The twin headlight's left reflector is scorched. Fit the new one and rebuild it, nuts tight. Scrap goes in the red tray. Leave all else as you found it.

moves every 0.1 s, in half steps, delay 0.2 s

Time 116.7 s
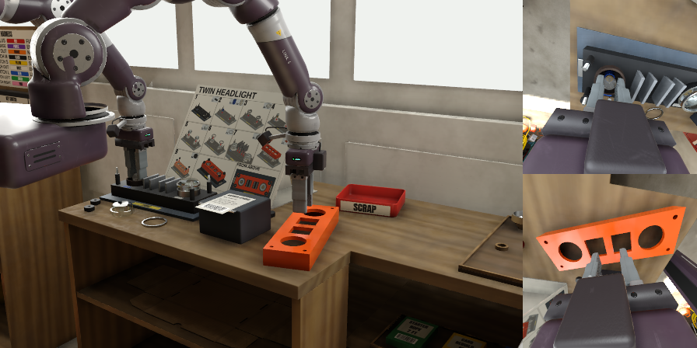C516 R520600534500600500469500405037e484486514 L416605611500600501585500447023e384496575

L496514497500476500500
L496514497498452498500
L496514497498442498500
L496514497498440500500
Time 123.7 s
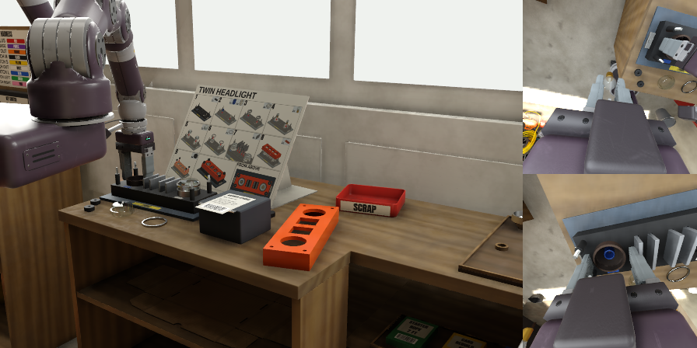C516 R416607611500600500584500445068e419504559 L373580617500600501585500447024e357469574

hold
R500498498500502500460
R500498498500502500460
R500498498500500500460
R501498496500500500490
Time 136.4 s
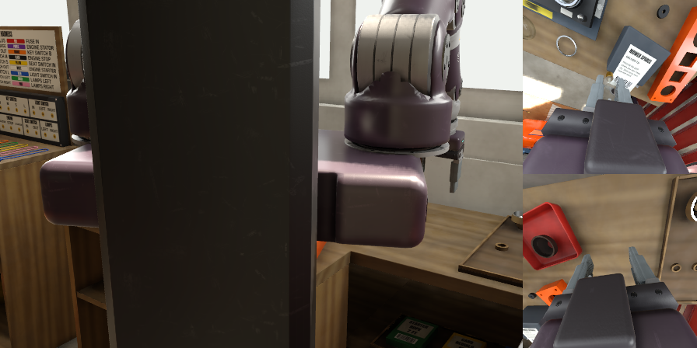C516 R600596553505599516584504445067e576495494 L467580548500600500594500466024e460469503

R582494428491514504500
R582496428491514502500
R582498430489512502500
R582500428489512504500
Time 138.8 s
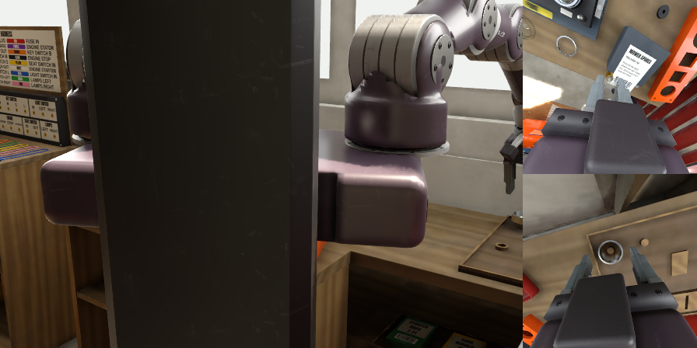C516 R643598546517596520577500436072e594510486 L467580548500600500594500466024e460469503

hold
hold
hold
hold
R499508496
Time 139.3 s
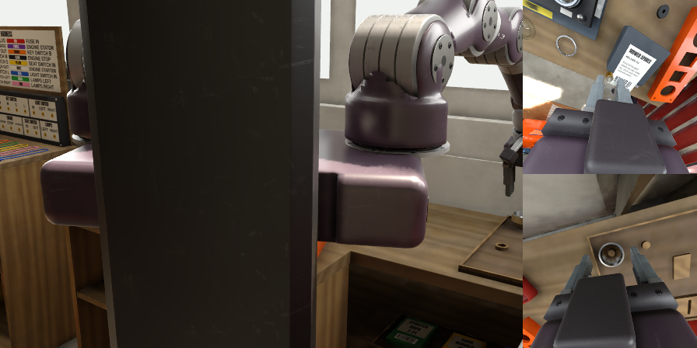C516 R643599546518596521577500436072e594510486 L467580548500600500594500466024e460469503

R497522495
R496532497
R496534497
R496530497
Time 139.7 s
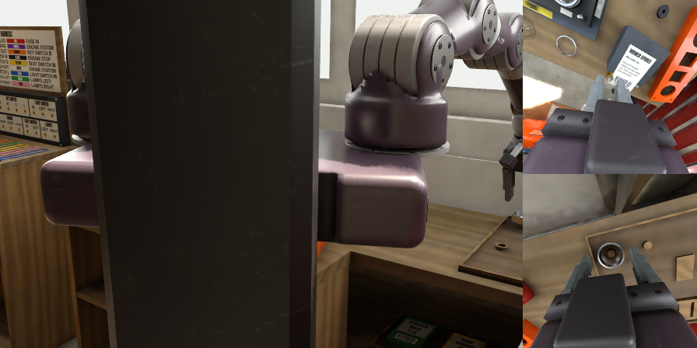C516 R643604546517596521577500436072e594514487 L467580548500600500594500466024e460469503

R496522497
R496514497
R498508498
R498504498
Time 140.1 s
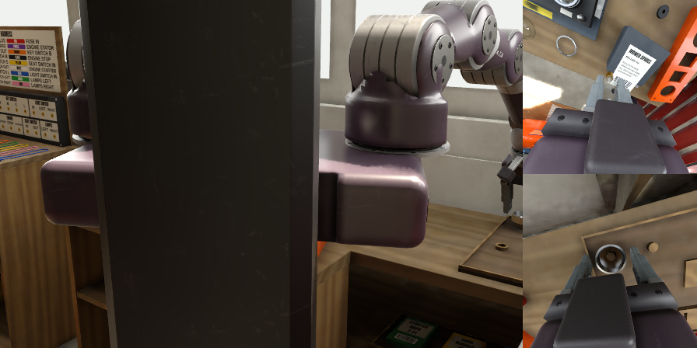C516 R643609545517596521577500436072e594519487 L467580548500600500594500466024e460469503

hold
hold
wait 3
R496496497
hold
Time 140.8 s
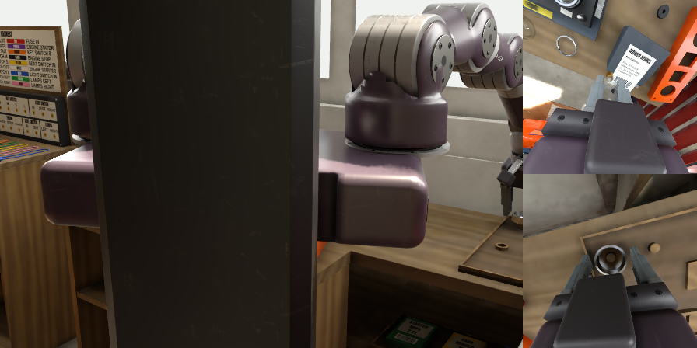C516 R643610545518596521577500436072e594520487 L467580548500600500594500466024e460469503

R496496499
hold
hold
R498496498500500500460
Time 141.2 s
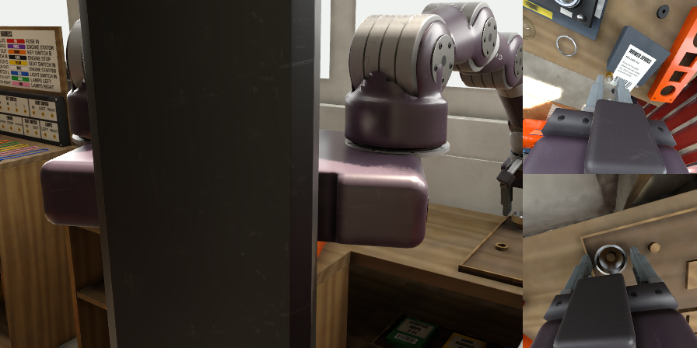C516 R642610546518596521577500436072e594520487 L467580548500600500594500466024e460469503

R498496498500500500460
R496496497500500500460
R496498497500500500490
R498496498502500500490
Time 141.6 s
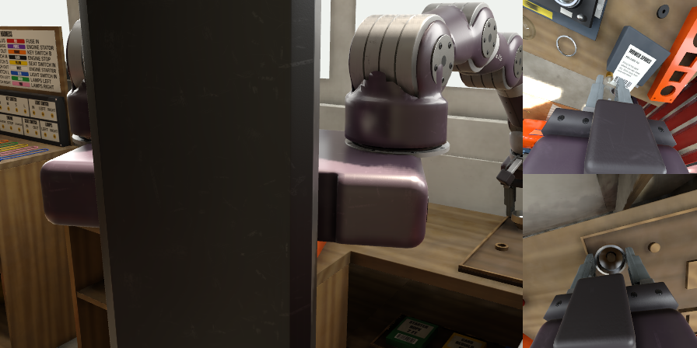C516 R642610546517596521577500436057e594520487 L467580548500600500594500466024e460469503

R498488498502500500490
R498476498
R496460497
R493444493498500500500
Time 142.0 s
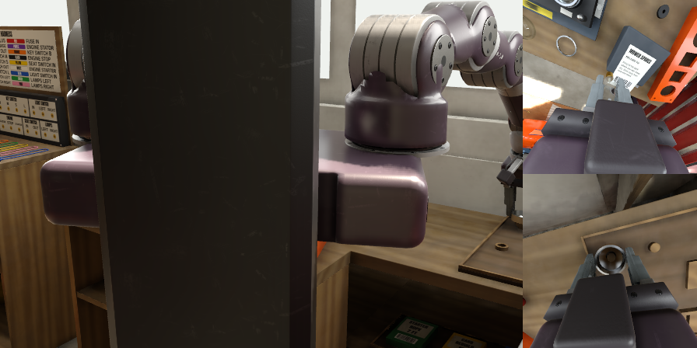C516 R642609546517596522577501436057e594517487 L467580548500600500594500466024e460469503

R478432476496500501500
R462430454493500505500
R448434440493500507500
R442448430493500507500
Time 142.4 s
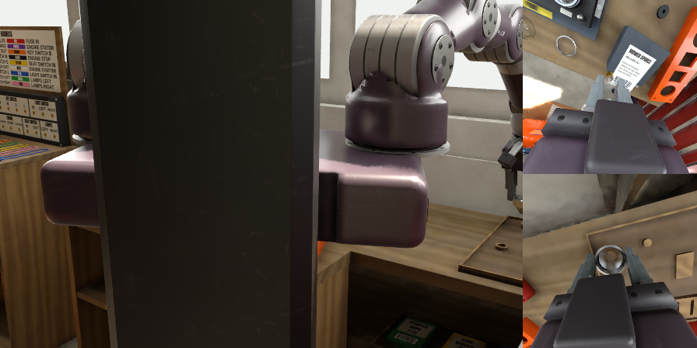C516 R640597542517596521577500436057e592500485 L467580548500600500594500466024e460469503

R438458428493500507500
R436464425493500507500
R435468423493500507500
R436472425493500507500
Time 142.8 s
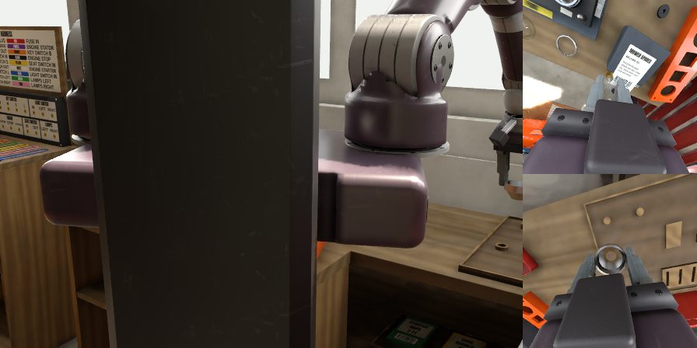C516 R628586528514598517577500436057e587480478 L467580548500600500594500466024e460469503

R442476430493500507500
R448482438493500505500
R463488457495500505500
R476492473
